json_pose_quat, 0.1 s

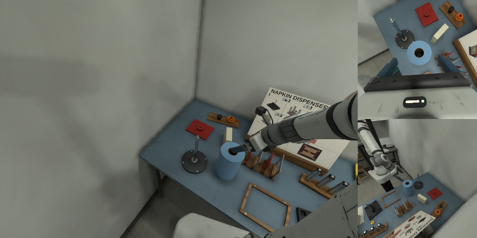R 440 34 312, 32 38 -87, 77 -64 0, 110. Base. Camera 0 174 829, 67 21 -71, 30 -95 0
{"arm": {"position": [0.440, 0.034, 0.312], "rotation": [0.107, -0.875, -0.411, -0.231], "gripper": 0.110}, "base": [0.000, 0.000, 0.000]}

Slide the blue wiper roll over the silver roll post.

{"arm": {"position": [0.432, 0.018, 0.283], "rotation": [0.117, -0.870, -0.400, -0.263]}}
